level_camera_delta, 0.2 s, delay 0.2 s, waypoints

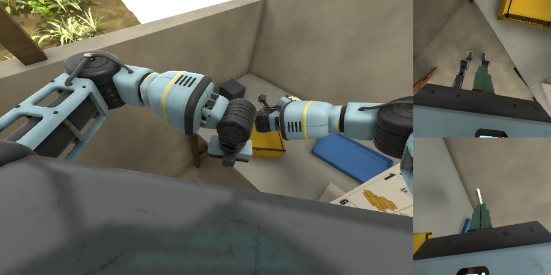R 376 414 459, 79 14 60, 13 -99 6, 0. L 62 425 186, 0 100 -1, 99 0 -16, 0. Base. Camera 588, 0 83 56, 100 0 0

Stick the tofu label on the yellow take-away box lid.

R499500500500501500501 L500500500501500499501 B474503396
